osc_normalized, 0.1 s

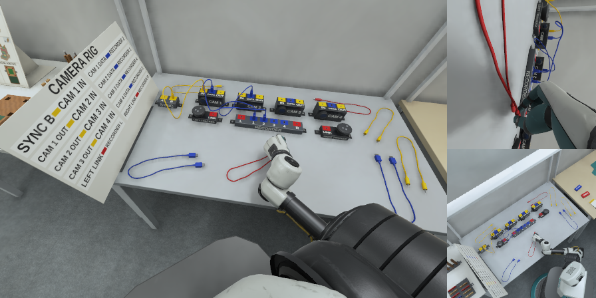R 360 -460 815, 8 -78 -62, 99 10 0, 0, tips 15 37 125, 16 59 126, 7 45 63, -10 43 57, -22 42 51. Base. Head -29 50. Camera 86 -41 1403, 52 -31 -80, -48 -88 3

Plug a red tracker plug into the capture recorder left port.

[0.026, 0.000, 0.047, 0.043, -0.055, -0.062, 1.00, 0.000, 0.000, 0.000, 0.000, 0.000, 0.000, 0.000, 0.000, 0.000, 0.000, 0.000, 0.000, 0.000, 0.000, 0.000, 0.000, 0.000, 0.000, 0.000, 0.000]
